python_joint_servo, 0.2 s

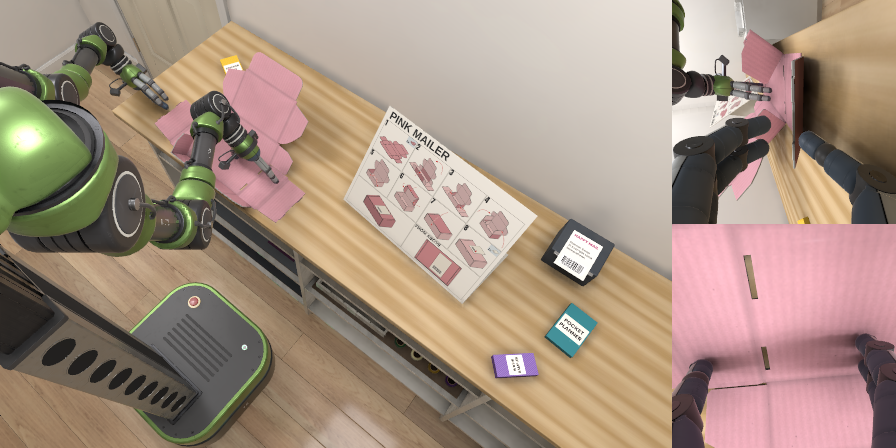R joints -39 18 70 -37 -105 -52, 506 28 19, 19 3 -98, -1 100 3, 126, tips 0 -73 146, 12 70 148, -12 74 147. L joints 43 25 52 28 -95 -137, 478 381 57, 3 -95 -30, 13 30 -94, 25, tips 0 22 145, 12 -20 147, -12 -20 147. Torso joints 728. Base. Camera 57 -640 1117, 36 30 -88, 64 -77 0
right.servo_j([-0.684, 0.319, 1.228, -0.639, -1.834, -0.901])
right.gripper.move(0.126)
right.move_thumb(0.000, -0.073, 0.146)
right.move_index(0.012, 0.070, 0.148)
right.move_middle(-0.012, 0.074, 0.147)
left.servo_j([0.743, 0.440, 0.900, 0.488, -1.651, -2.399])
left.gripper.move(0.025)
left.move_thumb(0.000, 0.022, 0.145)
left.move_index(0.012, -0.020, 0.147)
left.move_middle(-0.012, -0.020, 0.147)
torso.move(0.728)
base.move(0.000, 0.000, 0.000)

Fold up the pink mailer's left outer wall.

right.servo_j([-0.699, 0.335, 1.163, -0.660, -1.824, -0.871])
right.move_thumb(0.000, -0.076, 0.145)
right.move_index(0.012, 0.071, 0.148)
left.servo_j([0.742, 0.447, 0.876, 0.487, -1.636, -2.405])
left.gripper.move(0.035)
left.move_thumb(0.000, 0.029, 0.145)
left.move_index(0.012, -0.028, 0.147)
left.move_middle(-0.012, -0.028, 0.147)
torso.move(0.727)
base.move(0.000, 0.000, -0.001)
